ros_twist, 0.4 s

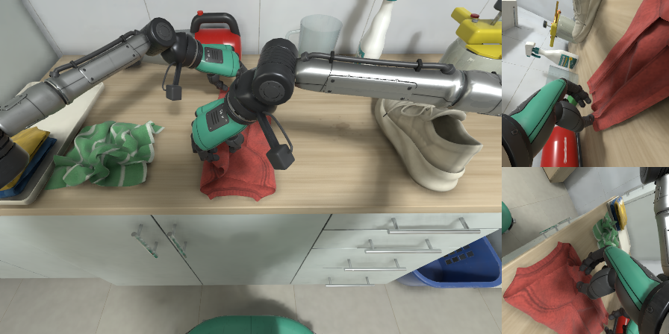R 447 56 931, 40 -6 -92, -18 97 -14, 22, tips 15 28 125, 24 65 125, 6 65 125, -10 40 66, -21 39 59. L 680 51 923, 48 -12 -87, -2 99 -15, 22, tips 15 -28 124, 24 -65 125, 6 -66 125, -10 -40 66, -22 -39 59. Base. Head 0 46. Camera 130 0 1294, 61 0 -80, 0 -100 0

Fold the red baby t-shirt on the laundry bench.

right_twist: {linear: {x: 0.000, y: -0.002, z: 0.044}, angular: {x: 0.02, y: 0.02, z: -0.06}}
right_gripper: {position: 0.023}
right_thumb: {thumb_x: 0.000, thumb_y: 0.000, thumb_z: 0.000}
right_index: {index_x: 0.000, index_y: 0.003, index_z: 0.000}
right_middle: {middle_x: 0.000, middle_y: 0.002, middle_z: 0.000}
right_ring: {ring_x: 0.000, ring_y: 0.000, ring_z: 0.000}
right_little: {little_x: 0.000, little_y: 0.000, little_z: 0.000}
left_twist: {linear: {x: -0.002, y: 0.005, z: 0.051}, angular: {x: 0.02, y: 0.02, z: 0.04}}
left_gripper: {position: 0.023}
left_thumb: {thumb_x: 0.000, thumb_y: 0.000, thumb_z: 0.000}
left_index: {index_x: 0.000, index_y: 0.000, index_z: 0.000}
left_middle: {middle_x: 0.000, middle_y: 0.000, middle_z: 0.000}
left_ring: {ring_x: 0.000, ring_y: 0.000, ring_z: 0.000}
left_little: {little_x: 0.000, little_y: 0.000, little_z: 0.000}
cmd_vel: {linear: {x: 0.000, y: 0.000}, angular: {z: 0.000}}
head: {pan: 0.00, tilt: 0.00}
